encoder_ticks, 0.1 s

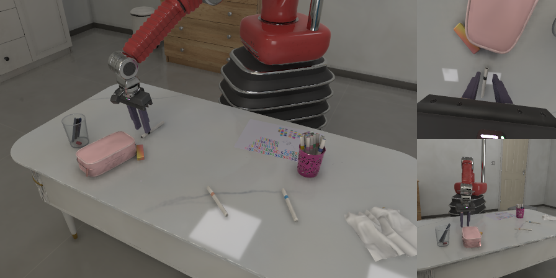R joints -24 84 40 -3 66 -16, 675 277 43, -13 -12 -98, 66 -75 0, 36. Camera 730 1416 765, -22 -79 -57, -96 27 -1
1774,3002,2501,2011,2799,1872,36

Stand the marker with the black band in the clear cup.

1773,3016,2492,2010,2794,1868,36
